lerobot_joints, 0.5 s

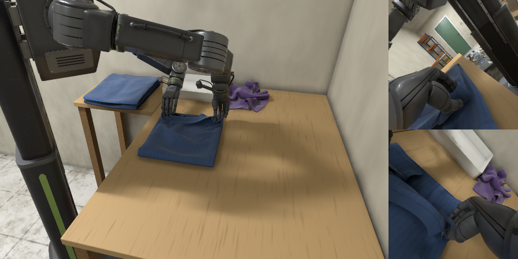R joints 77 24 -113 74 83 -45 6, 531 -95 46, -24 -28 -93, 61 70 -37, 22, tips 13 22 104, 18 57 106, 3 57 105, -11 57 102, -23 58 92. L joints 50 29 -84 73 122 -72 -105, 375 38 45, -24 -29 -93, 60 70 -38, 23, tips 12 -21 105, 18 -57 105, 3 -56 105, -11 -57 102, -23 -58 91. Torso joints 814. Base. Camera -7 -906 612, 40 74 -54, 88 -47 0
{"right_j1.pos": 76.6, "right_j2.pos": 23.7, "right_j3.pos": -112.5, "right_j4.pos": 74.1, "right_j5.pos": 82.6, "right_j6.pos": -44.8, "right_j7.pos": 6.4, "right_grip.pos": 27, "right_thumb_x.pos": 12.6, "right_thumb_y.pos": 22.0, "right_thumb_z.pos": 104.3, "right_index_x.pos": 17.8, "right_index_y.pos": 56.5, "right_index_z.pos": 105.5, "right_middle_x.pos": 3.1, "right_middle_y.pos": 56.7, "right_middle_z.pos": 105.2, "right_ring_x.pos": -10.5, "right_ring_y.pos": 57.0, "right_ring_z.pos": 102.4, "right_little_x.pos": -23.2, "right_little_y.pos": 58.3, "right_little_z.pos": 92.1, "left_j1.pos": 50.4, "left_j2.pos": 28.6, "left_j3.pos": -84.0, "left_j4.pos": 73.4, "left_j5.pos": 122.5, "left_j6.pos": -71.9, "left_j7.pos": -105.4, "left_grip.pos": 28, "left_thumb_x.pos": 12.4, "left_thumb_y.pos": -21.2, "left_thumb_z.pos": 104.7, "left_index_x.pos": 17.6, "left_index_y.pos": -56.6, "left_index_z.pos": 105.1, "left_middle_x.pos": 3.0, "left_middle_y.pos": -56.4, "left_middle_z.pos": 105.1, "left_ring_x.pos": -11.0, "left_ring_y.pos": -56.5, "left_ring_z.pos": 101.9, "left_little_x.pos": -23.2, "left_little_y.pos": -58.3, "left_little_z.pos": 91.5, "t1.pos": 813.9, "forward.pos": 0.0, "left.pos": 0.0, "turn_left.pos": 0.0}

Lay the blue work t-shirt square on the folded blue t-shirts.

{"right_j1.pos": 79.0, "right_j2.pos": 30.7, "right_j3.pos": -113.5, "right_j4.pos": 84.5, "right_j5.pos": 76.2, "right_j6.pos": -36.7, "right_j7.pos": 12.7, "right_grip.pos": 38, "right_thumb_x.pos": 12.5, "right_thumb_y.pos": 17.7, "right_thumb_z.pos": 104.5, "right_index_x.pos": 17.8, "right_index_y.pos": 61.4, "right_index_z.pos": 105.5, "right_middle_x.pos": 3.1, "right_middle_y.pos": 61.5, "right_middle_z.pos": 105.2, "right_ring_x.pos": -10.5, "right_ring_y.pos": 61.9, "right_ring_z.pos": 102.4, "right_little_x.pos": -23.3, "right_little_y.pos": 63.4, "right_little_z.pos": 92.1, "left_j1.pos": 54.9, "left_j2.pos": 31.4, "left_j3.pos": -87.0, "left_j4.pos": 84.7, "left_j5.pos": 114.9, "left_j6.pos": -66.3, "left_j7.pos": -94.1, "left_grip.pos": 39, "left_thumb_x.pos": 12.3, "left_thumb_y.pos": -17.0, "left_thumb_z.pos": 104.5, "left_index_x.pos": 17.6, "left_index_y.pos": -61.5, "left_index_z.pos": 105.0, "left_middle_x.pos": 3.0, "left_middle_y.pos": -61.4, "left_middle_z.pos": 105.1, "left_ring_x.pos": -10.5, "left_ring_y.pos": -61.4, "left_ring_z.pos": 101.9, "left_little_x.pos": -23.2, "left_little_y.pos": -63.6, "left_little_z.pos": 91.5, "t1.pos": 812.6, "forward.pos": 0.1, "left.pos": -0.1, "turn_left.pos": 0.0}
